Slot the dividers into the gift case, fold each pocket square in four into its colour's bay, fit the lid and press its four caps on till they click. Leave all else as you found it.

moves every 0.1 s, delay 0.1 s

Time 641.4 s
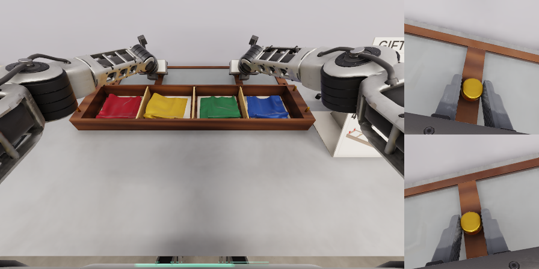C551 R539599413499567575600500501026e562540307 L452599412500567574600500500025e431544305 E500552

R501500500500500500490 L498500500500500500490
R501500500500500500490 L498500500500500500490
R501500500500500500490 L499500500500500500490
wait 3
R501498500 L499499500
R501497500 L499497500
R500495500 L499495500
R500493500 L500493500
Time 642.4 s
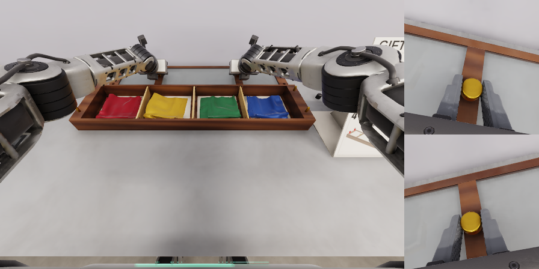C551 R539599412499567574600500501025e562539307 L452599412500567574600500500025e431544305 E500552

R500486500 L499487500
R499480500 L499480500
R499477500 L498477500
R499479499 L498478498
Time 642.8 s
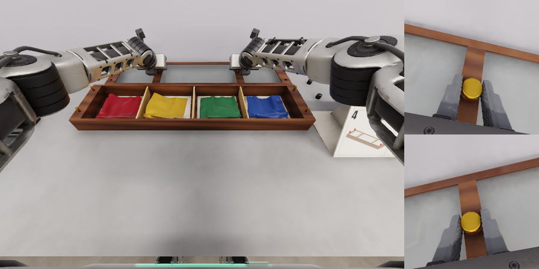C551 R539592412499567574600500501025e564535307 L452592412500567574600500500025e428540305 E500552

R499480497 L498479496
R498480494 L498480494
R498482491 L497482491e484484497
R497484488 L497484488
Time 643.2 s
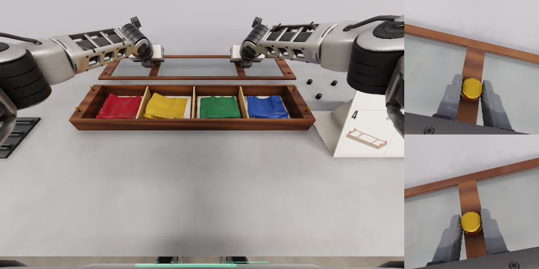C551 R538585410500567574600500501025e569528307 L451584410499567574600500500025e422535304 E500552

R496485484 L496485484
R496486481e514480496 L496487482
R496488479e514479494 L496488480
R497490477 L497490477
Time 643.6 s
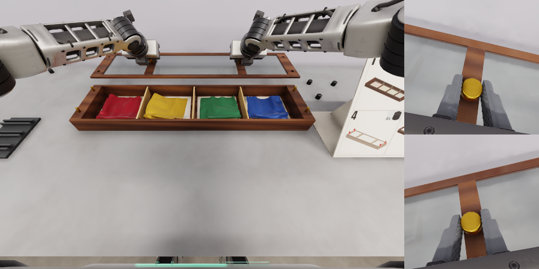C551 R536579402500567575600500500025e575520304 L449579402500567574600500500025e413530300 E500552

R498492475 L498493474
R498494473 L499495473
R499497471 L499497471
R499498469 L499498469
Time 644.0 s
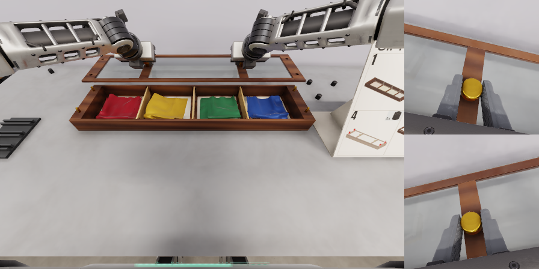C551 R536577391500567575600500500025e582514301 L448577390499567574600500501025e403528295 E500552

R500499468 L500499468
R500499468 L500500468
R500500469e513493491 L500500469
R500500470 L500500470
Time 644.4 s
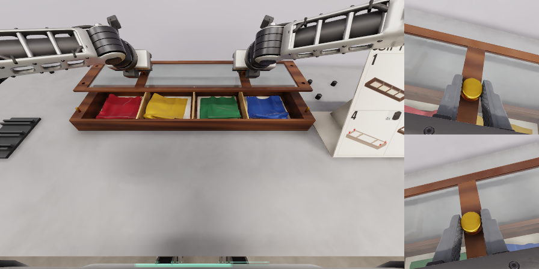C551 R536577377500567575600500500025e589511297 L448576377499567575600500501025e395527288 E500552

R500501472 L500501472
R500501475 L500501474
R500502479 L500502478
R500503483 L501503482
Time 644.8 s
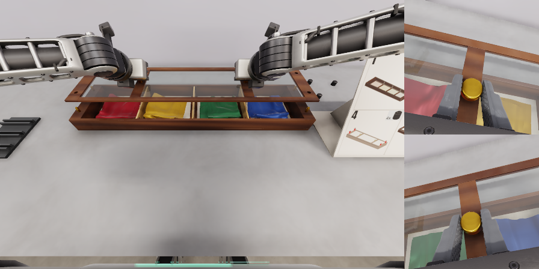C551 R536577366500567574600500500025e594510294 L448577365499567575600501501025e390528284 E500552

R500504486 L500504486
R500504488 L500505488
R500504490 L500505490
R500504491 L501504491
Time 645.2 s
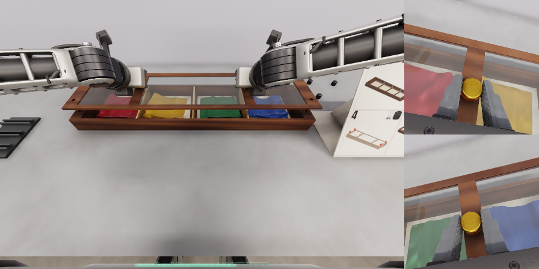C551 R536579360500567574600500500025e595511293 L448579360499567574600500501025e388529282 E500552

R500503495 L501502495
L500500498
hold
hold
R500501499 L500501499
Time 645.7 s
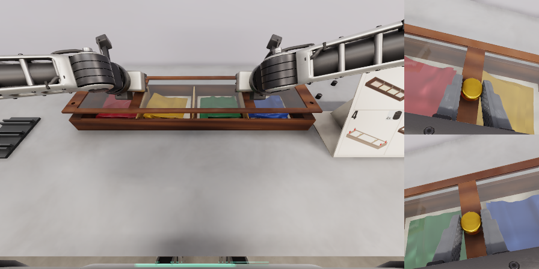C551 R536580359500567574600500500025e596511293 L448580359499567574600500501025e388529281 E500552

R500502499 L500503499
R500503499 L500504499
R500503500 L500503500
R500503500 L500503500
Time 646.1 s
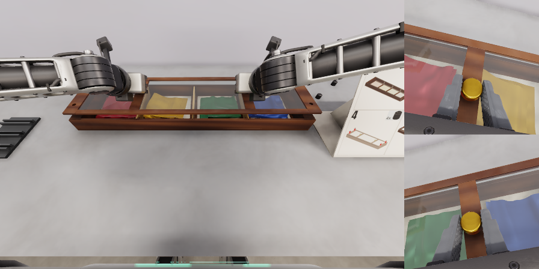C551 R536581359500567574600500500025e595512294 L448582359499567574600500501025e388530281 E500552

R500503500 L500503500
R500503499 L500503499
R500503499 L500503499e501498501
R500502499
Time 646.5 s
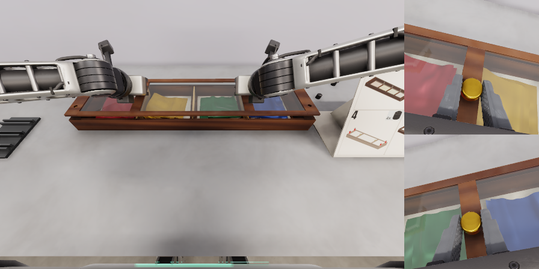C551 R536583359500567574600500500025e595513294 L448583359499567574600500501025e388530282 E500552

hold
R500499500
hold
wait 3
L501498499
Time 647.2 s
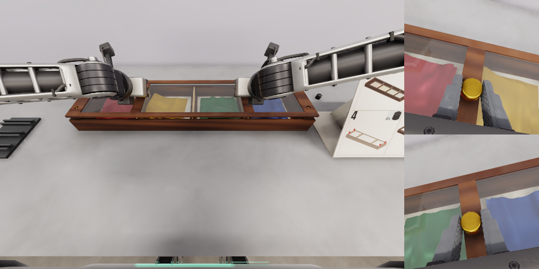C551 R536584359500567574600500501025e595514294 L448584359499567574600501501025e388531282 E500552

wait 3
R500501500 L500501500500501499500
R500504500 L500504500
R499505500 L500505499
R500505499 L500504499
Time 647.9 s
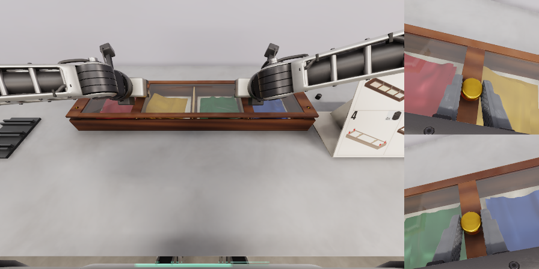C551 R536585359500567574600500500025e595515295 L448585359500567574600500500025e388531282 E500552

R500505499 L501504499
R500505500 L501505500
hold
hold
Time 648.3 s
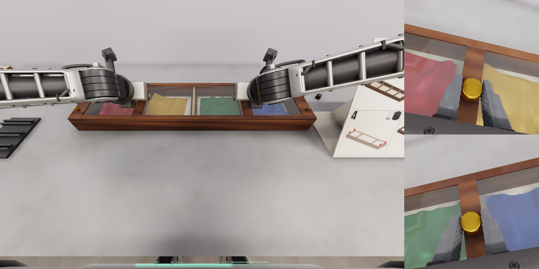C551 R536587359500567575600500500025e595516295 L448587359500567574600500500025e389532282 E500552

R500501499500500500505 L500501499500500499505
hold
R500501500500500500517 L500501500500500500517
hold
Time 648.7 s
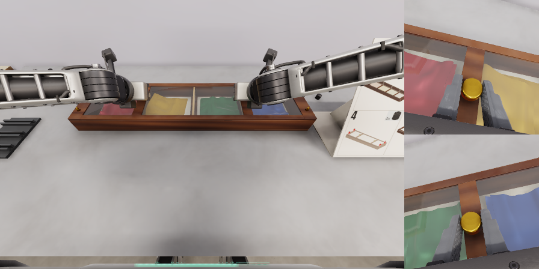C551 R536588359500567575600500501039e595516295 L448587359500567575600500500039e389532282 E500552

R500499499 L500499499
R500494495 L500494495
R500487491 L500487490
R500485488 L500485488
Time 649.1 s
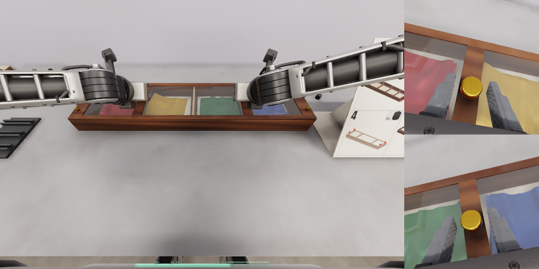C551 R536586358500567575600500500042e596515294 L448586357500567575600500500042e387531281 E500552

R500484488 L499485488
R500482488e503485493 L500482488
R500479486e503485492 L500479487
R500478485e505486491 L500478486
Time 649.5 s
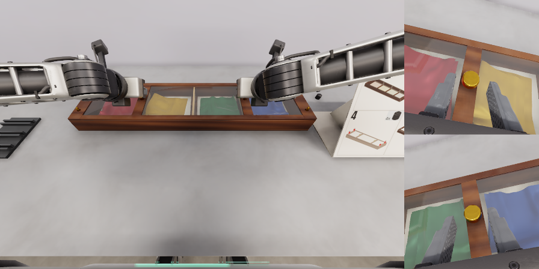C551 R536578352500566575600500501042e598509291 L448578352500567575600500500042e385528278 E500552

R500479487 L500479487
R500487493 L500487492
hold
hold
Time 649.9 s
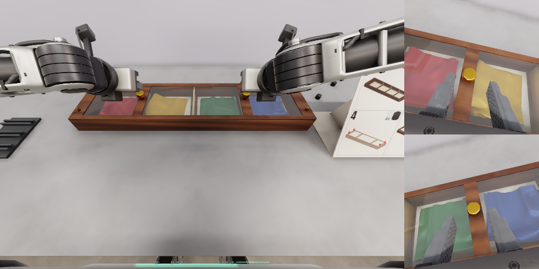C551 R536571348500567575600500500042e600506288 L449571347500566575600500500042e384526276 E500552

hold
L500500500
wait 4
E491499
E468495
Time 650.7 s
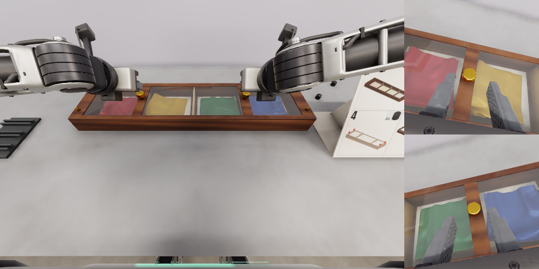C551 R535571348499567575600500501042e599506289 L448571347499567575600500501042e383526275 E500552

E436489
E405484
E387480
E387480
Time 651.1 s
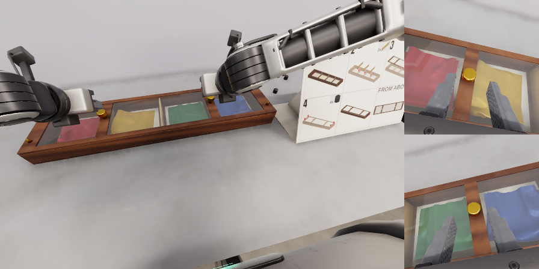C548 R493572352474567570594500535042e573507319 L411572321474567570594500535042e375527232 E480548

E405483
E438489
hold
hold
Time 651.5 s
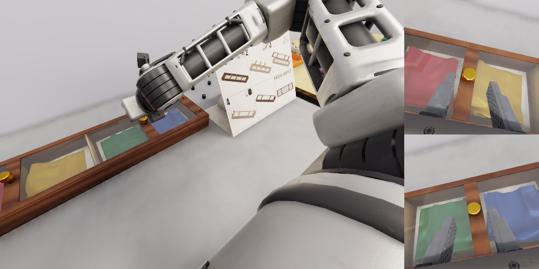C545 R453574342452567557577500564042e540508337 L386573287453567558577500564042e382528190 E461545

hold
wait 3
E500501
E509514
E525540
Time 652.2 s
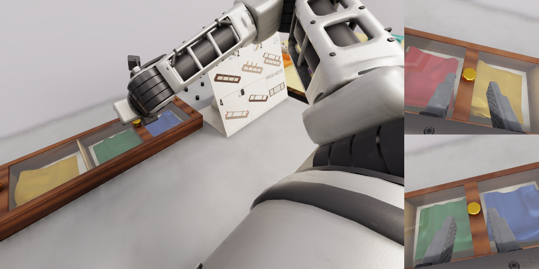C545 R453573342452567557577500564042e540508337 L386573286452567557577500564042e382528190 E460546

E543569
E553584
E549577
E533551
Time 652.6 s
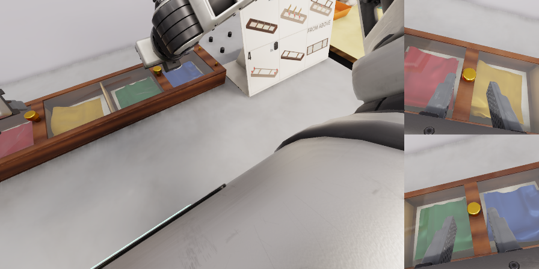C563 R476568353464567566588500548042e560502331 L399567312465567566588500547042e376522218 E472564

hold
hold
hold
hold
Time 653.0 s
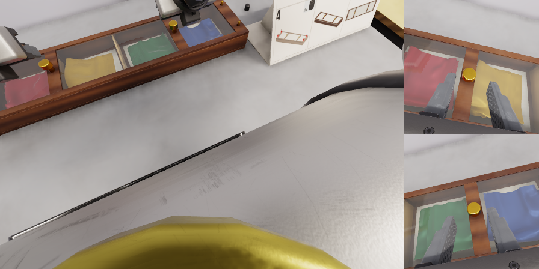C568 R483566356468567568591500542042e566501329 L404566319469567568591500542042e375521227 E475569

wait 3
L499499501
L498496504503499499500
L496491507507499497500
L493487509510500496500
L491481511514500496500
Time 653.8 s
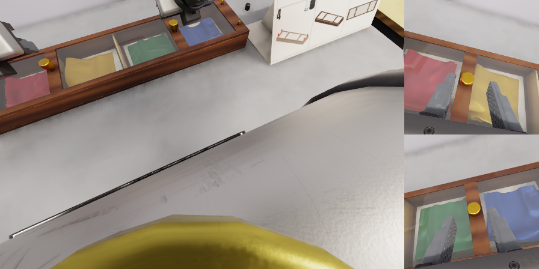C568 R483566356468567568591500542042e566501329 L403563321470563572590494543042e375521224 E475569

L490476513517500496500
L488471512519501495500e498502481
L486466510521503495500e498501476
L485461507522504496500e499503475
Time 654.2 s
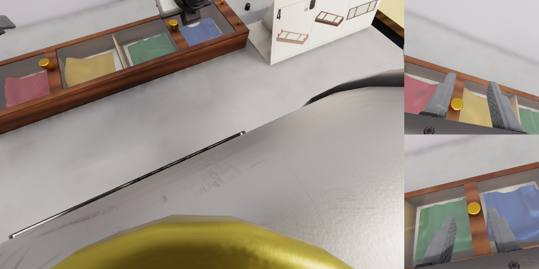C568 R483566356468567568591500542042e566501329 L398552327475543586590477538042e374523216 E475569

L486460502522506496500e500504472
L487459496522508498500e501504468
L488459490520510500500
L490463484517512502500
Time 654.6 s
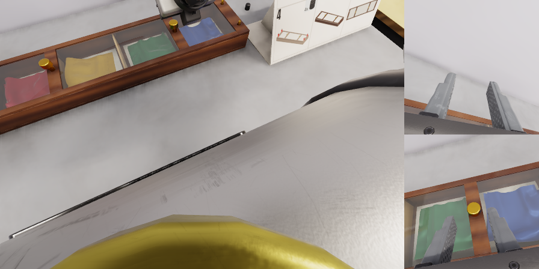C568 R483566356468567568591500542042e566501329 L392534326485514598591464519042e375524203 E475569

L493471479513513504500
L496480474509513506500
L498489469503514508500
L498501466497514509500
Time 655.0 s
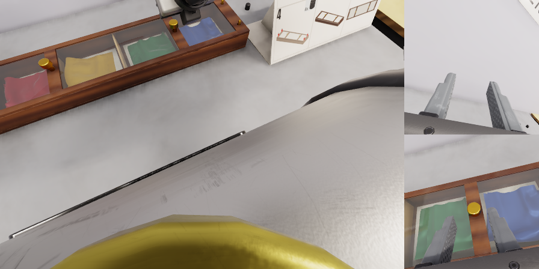C568 R483566356468567568591500542042e566501329 L389522316505497600595469494042e379525188 E475569

L495511463492512510500e514499466
L492522461486509510500e516499467
L487531458481506509500e517499469
L482537454478503508500e518499472
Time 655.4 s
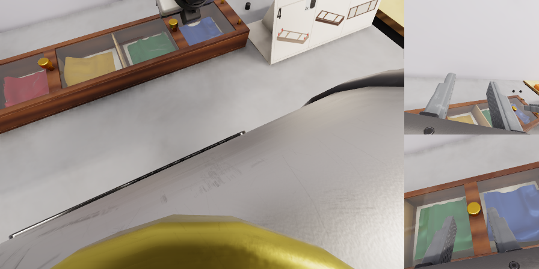C568 R483566356468567568591500542042e566500329 L386529299520514597597481483042e386524173 E475569

L478541449475499508500e520498473
L474541446473496507500e521496474
L472538443472492505500e520495478
L471535440472490504500e519496481
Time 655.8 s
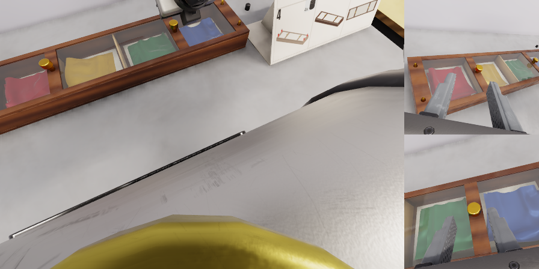C568 R483566356468567568591500542042e566501329 L376546276514551585599487492042e396523161 E475569

L472529439474488503500e518495484
L475524441476487502500e517497485
L478518445479487502500e515498488
L482513451482488502500e514496489
